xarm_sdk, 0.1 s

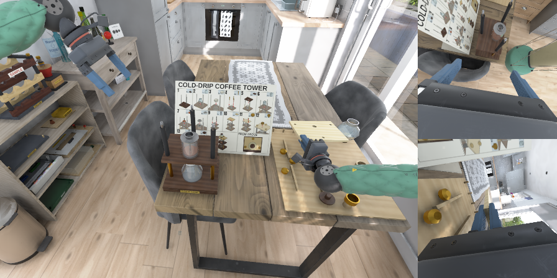R 718 -435 117, 99 -6 -9, 9 -3 100, 10. L 736 203 379, -10 -52 -85, -98 19 1, 110. Base. Camera 146 -9 652, 75 -7 -66, -9 -100 0
right.set_servo_cartesian([718.1, -434.7, 117.0, 95.4, -1.3, 86.3])
right.set_gripper_position(75)
left.set_servo_cartesian([736.4, 203.0, 379.3, 179.7, -32.0, -100.7])
left.set_gripper_position(850)
base.move(0.0, 0.0, 0.0)

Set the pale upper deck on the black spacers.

right.set_servo_cartesian([711.9, -417.1, 156.8, 89.6, -2.3, 93.8])
right.set_gripper_position(2)
left.set_servo_cartesian([731.5, 197.3, 386.7, 179.9, -32.0, -101.1])
